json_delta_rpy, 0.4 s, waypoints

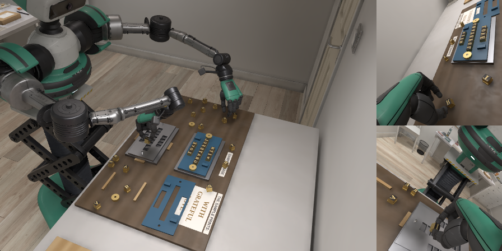R 436 -51 74, 0 -1 -100, -100 4 0, 3, tips 15 35 124, 16 60 125, 6 45 63, -10 43 56, -22 41 51. L 666 234 64, 0 0 -100, -72 69 0, 10, tips 15 -28 124, 15 -64 125, 6 -44 74, -10 -40 66, -22 -39 60. Base. Camera 859 -797 832, -26 73 -63, 93 36 3

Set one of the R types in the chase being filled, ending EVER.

{"right": {"position": {"x": 2.0, "y": -1.2, "z": -6.5}, "rotation": {"roll": -0.1, "pitch": -0.5, "yaw": 0.0}, "grip": 0.00, "thumb": {"thumb_x": 1.0, "thumb_y": 10.8, "thumb_z": -3.3}, "index": {"index_x": 1.4, "index_y": -10.2, "index_z": -3.3}, "middle": {"middle_x": 0.0, "middle_y": 0.0, "middle_z": -0.1}, "ring": {"ring_x": -0.1, "ring_y": 0.2, "ring_z": 0.0}, "little": {"little_x": 0.3, "little_y": 0.0, "little_z": -0.1}}, "left": {"position": {"x": -1.6, "y": -2.9, "z": -7.0}, "rotation": {"roll": 0.0, "pitch": 0.0, "yaw": -0.8}, "thumb": {"thumb_x": 0.2, "thumb_y": -0.3, "thumb_z": 0.2}, "index": {"index_x": -0.2, "index_y": -0.5, "index_z": 0.1}, "middle": {"middle_x": -0.4, "middle_y": 0.1, "middle_z": 0.5}, "ring": {"ring_x": -0.1, "ring_y": 0.3, "ring_z": 0.3}, "little": {"little_x": 0.6, "little_y": 0.0, "little_z": 0.4}}, "base": {"forward": 0.0, "left": 0.1, "turn_left": 0.0}}
